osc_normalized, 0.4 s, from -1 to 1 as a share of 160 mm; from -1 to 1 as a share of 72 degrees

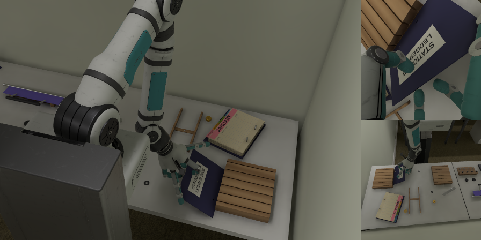R 336 -176 75, 17 -49 -86, 27 86 -44, 41, tips 0 -30 133, 113 -37 129, 18 22 132, -18 20 128, -113 -37 129. Base. Camera -487 -351 1135, 70 18 -69, 27 -96 2

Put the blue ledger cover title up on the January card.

[0.013, -0.038, 0.020, -0.047, -0.079, 0.138, 0.47, 0.000, 0.000, 0.000, -0.006, 0.003, 0.006, 0.000, 0.000, 0.000, -0.015, 0.011, 0.020, 0.000, 0.000, 0.000, 0.000, 0.000, 0.000]
